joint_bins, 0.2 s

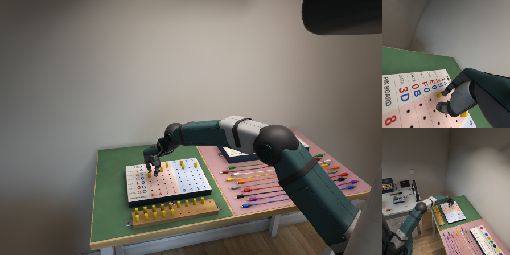R joints -44 46 68 29 0, 575 511 69, 1 1 -100, 72 69 2, 9, tips 14 29 125, 15 63 126, 6 43 74. Torso joints 488. Camera -274 411 692, 89 -5 -45, -4 -100 3

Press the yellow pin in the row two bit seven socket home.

127 118 137 129 129 32 128 128 128 128 128 128 128 128 128 128
